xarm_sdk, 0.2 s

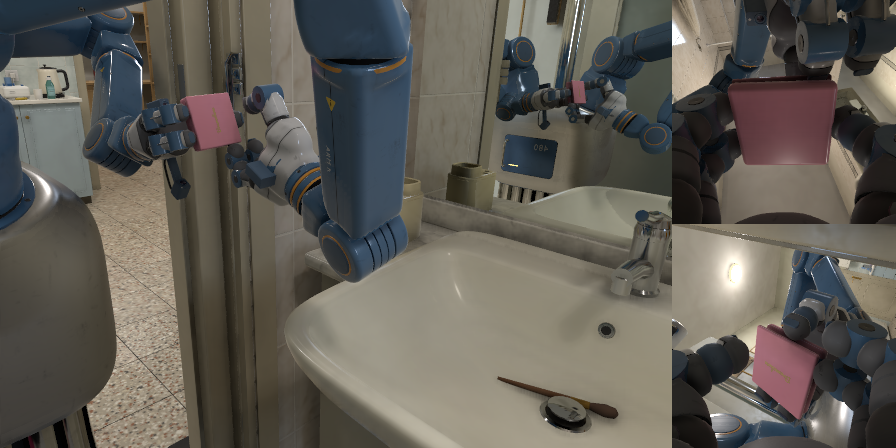R 338 -195 1110, 0 91 42, 9 41 -91, 43, tips 0 -34 108, 15 32 110, -15 32 109. L 299 -155 1114, 18 -95 26, 98 19 1, 58, tips 0 41 115, 15 -40 117, -16 -40 117. Camera -6 -704 1196, 66 67 -33, 72 -69 2
right.set_servo_cartesian([338.0, -195.5, 1109.8, -65.3, -4.6, -2.1])
right.set_gripper_position(321)
right.move_thumb(0.0, -33.8, 107.9)
right.move_index(15.2, 32.4, 109.5)
right.move_middle(-14.9, 31.6, 108.9)
left.set_servo_cartesian([299.3, -155.0, 1113.8, 2.6, 75.2, -76.7])
left.set_gripper_position(428)
left.move_thumb(0.0, 40.7, 115.4)
left.move_index(14.7, -39.6, 117.2)
left.move_middle(-15.8, -39.7, 116.9)

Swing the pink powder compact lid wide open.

right.set_servo_cartesian([337.4, -193.9, 1112.7, -64.8, -4.3, -2.3])
right.set_gripper_position(304)
right.move_thumb(0.0, -33.8, 108.2)
right.move_index(15.2, 32.5, 109.8)
right.move_middle(-15.0, 25.5, 108.7)
left.set_servo_cartesian([299.8, -155.7, 1109.0, 0.1, 76.0, -79.2])
left.set_gripper_position(318)
left.move_thumb(0.0, 21.1, 109.5)
left.move_index(16.7, -23.7, 113.2)
left.move_middle(-13.7, -23.5, 112.9)
